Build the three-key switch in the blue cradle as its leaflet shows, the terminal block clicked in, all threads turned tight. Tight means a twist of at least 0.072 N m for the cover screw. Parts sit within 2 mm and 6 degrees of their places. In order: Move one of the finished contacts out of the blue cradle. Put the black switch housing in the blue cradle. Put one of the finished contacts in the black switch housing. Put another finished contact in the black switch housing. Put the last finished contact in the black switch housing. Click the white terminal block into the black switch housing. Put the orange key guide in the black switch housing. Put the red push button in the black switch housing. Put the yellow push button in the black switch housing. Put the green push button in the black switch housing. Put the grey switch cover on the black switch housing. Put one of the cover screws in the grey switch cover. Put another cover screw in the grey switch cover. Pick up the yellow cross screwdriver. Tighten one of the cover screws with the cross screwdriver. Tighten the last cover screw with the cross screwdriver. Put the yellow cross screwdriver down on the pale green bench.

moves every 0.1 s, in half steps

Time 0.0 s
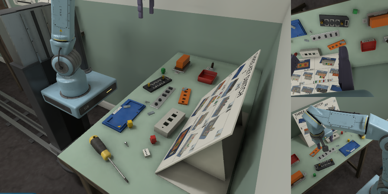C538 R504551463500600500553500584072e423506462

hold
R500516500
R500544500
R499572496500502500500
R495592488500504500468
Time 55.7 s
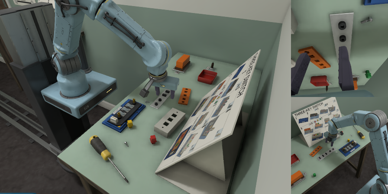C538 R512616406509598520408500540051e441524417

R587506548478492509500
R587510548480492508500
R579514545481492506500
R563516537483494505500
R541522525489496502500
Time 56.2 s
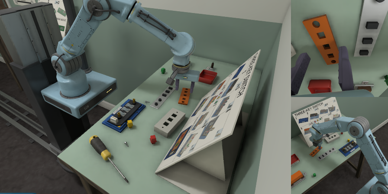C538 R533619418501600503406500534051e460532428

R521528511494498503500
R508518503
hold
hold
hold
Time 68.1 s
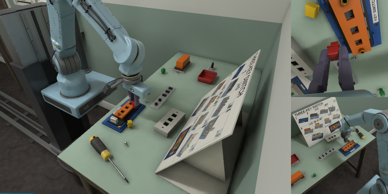C538 R484612390500600500425500566015e430515426

R475504544500474500497
R480504534500480500500
R486510523501486501500
R489512518500492500497
R495508510501496499497
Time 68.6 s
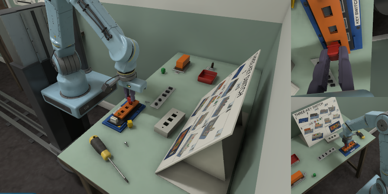C538 R480615398500600500416500554015e426513431

R498502504501498499497
R500502500500500500497
hold
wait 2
R501502501
R503504503
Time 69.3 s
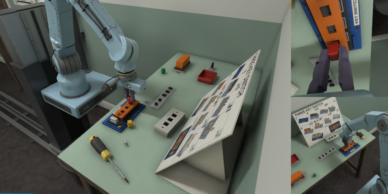C538 R480615398501600500416500554015e426512431

R503506503
R501506504
R500506503
R500506500
R500510500
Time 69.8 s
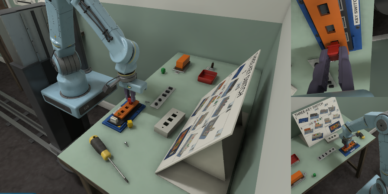C538 R480617399501600500416500554015e427513430

R500512500
R500510500
R500510500
R500508500
hold
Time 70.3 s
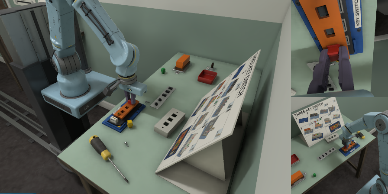C538 R480619399501600500416500554015e428514429

hold
R500500500500500500507
hold
hold
hold
hold
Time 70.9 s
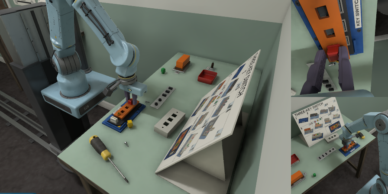C538 R480619399501600500416500554022e428514429

R499500501
R499496501
R499480501
R499468499
R499474487500510500500
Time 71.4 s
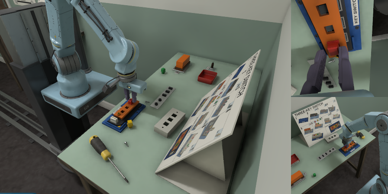C538 R480617399501600500416500554022e426513431

R501488472500524500505
R500496462501532501500
R499498457500536500500
R499500457500538500500
R501500456499538501500
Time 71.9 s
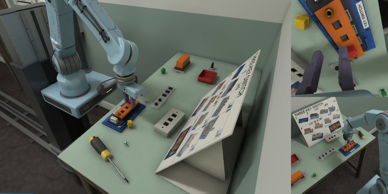C538 R480614389501600501435500576027e428514428

R501502456499538501500
R501504456500538500500
R499506457500538500500
R499510460499534501500
R500518470500526500500
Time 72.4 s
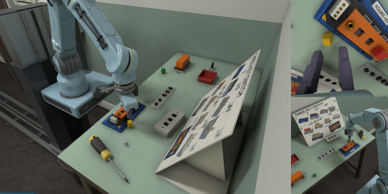C538 R480615378500600500466500594027e431518423

R501522480500516500500
R500516492
hold
hold
hold
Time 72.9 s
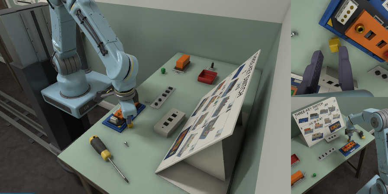C538 R480618375500600500473500596027e433519420

R506512503500502500500
R511526503
R510528502500502500500
R503522500
R500514497
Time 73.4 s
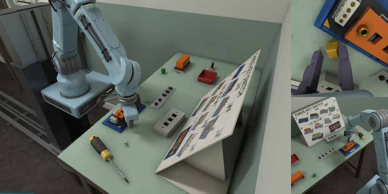C538 R482624375500600500474500597027e436521418

R500510497
hold
hold
R500500500499500499486
hold
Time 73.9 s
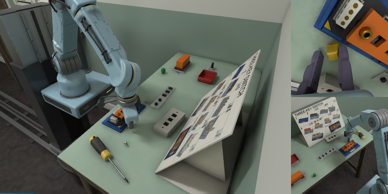C538 R482625375500600499474501597024e436522418

R500500500500500500500
hold
R500500500500500500496
hold
hold
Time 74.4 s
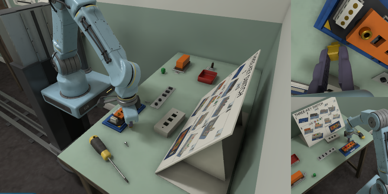C538 R482625375500600500474501597015e436522418

R500482500
R500464500500498500500
R498454504500492500500
R497456511500484500500
R493464520500476500500
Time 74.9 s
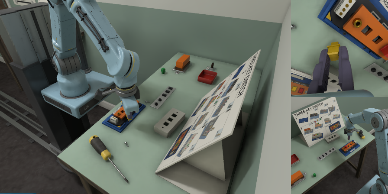C538 R481615377501600499466501594015e432518421

R492476527500470500500
R492486527500466500500
R492492527500466500500
R490496525500468500500
R490498528500466500500
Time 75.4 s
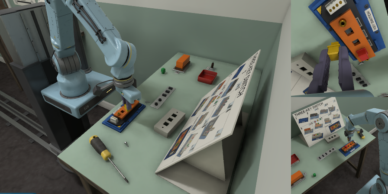C538 R479612384501600499439501579015e427515426

R490498528500466500500
R492500527500466500500
R490504525500468500500
R493506522500472500500
R494510517500478500500
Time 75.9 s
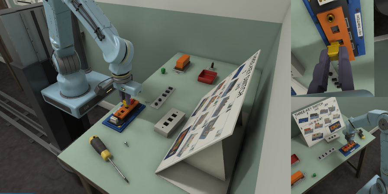C538 R477613391501600499418501557015e424513429

R497514511500486500500
R498510504
hold
hold
R500500500
R500502503499500499500
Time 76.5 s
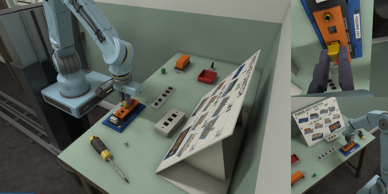C538 R476615392501600499416501554015e424513429

R501506504
R503506506
R503506503
R501506501
R500508500
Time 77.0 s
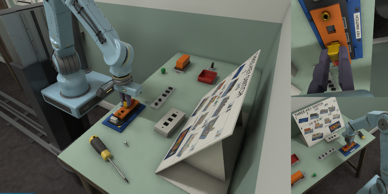C538 R477616393501600499416502554015e425513429

R500508500
R500510500
R500512500
R500510500
R500506500
